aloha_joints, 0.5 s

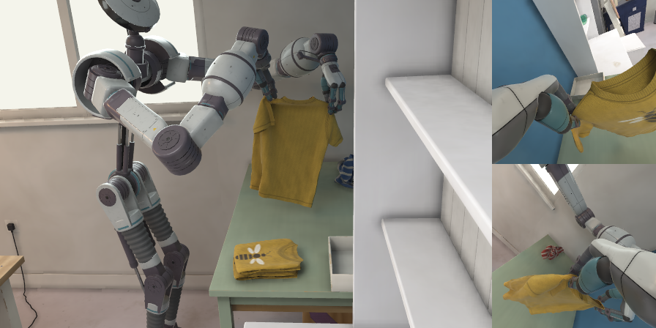R joints 77 38 -42 116 96 -85 -37, 568 -33 1280, 27 13 -95, -23 97 6, 0, tips 23 53 153, 32 70 156, 4 59 154. L joints 84 33 -55 86 81 -78 -6, 777 65 1204, -6 -3 -100, -60 80 1, 0, tips 21 -46 154, 29 -64 155, 5 -60 154. Torso joints 550. Base. Camera 970 -1756 1685, -27 90 -35, 96 26 -7
[1.472, 0.571, -0.966, 1.503, 1.410, -1.353, -0.101, 0.00, 0.021, -0.046, 0.154, 0.029, -0.064, 0.155, 0.005, -0.060, 0.154, 1.348, 0.656, -0.729, 2.020, 1.669, -1.480, -0.650, 0.00, 0.023, 0.053, 0.153, 0.032, 0.070, 0.156, 0.004, 0.059, 0.154, 0.550, 0.000, 0.000, 0.000]

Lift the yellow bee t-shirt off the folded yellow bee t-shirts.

[1.521, 0.629, -0.985, 1.645, 1.211, -1.339, 0.064, 0.00, 0.025, -0.080, 0.139, 0.029, -0.040, 0.144, 0.007, -0.051, 0.149, 1.288, 0.671, -0.745, 2.103, 1.585, -1.400, -0.603, 0.00, 0.025, 0.082, 0.140, 0.029, 0.047, 0.146, 0.006, 0.051, 0.149, 0.549, 0.000, 0.000, 0.000]
